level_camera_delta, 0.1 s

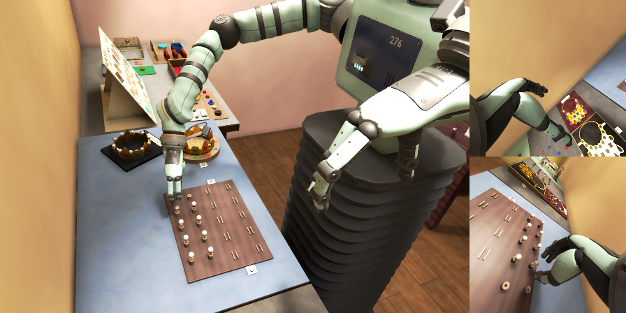R -113 574 596, 1 100 1, -5 1 -100, 27, tips 12 20 105, 20 59 105, 5 59 105. L 128 189 218, 0 100 0, 94 0 35, 81, tips 13 10 103, 18 -89 104, 3 -90 105. Base. Camera 651, 3 61 79, 100 -6 0

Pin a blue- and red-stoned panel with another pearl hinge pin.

R497522485499510501499t500500500m500500500 L500500500500500500500 B500500500
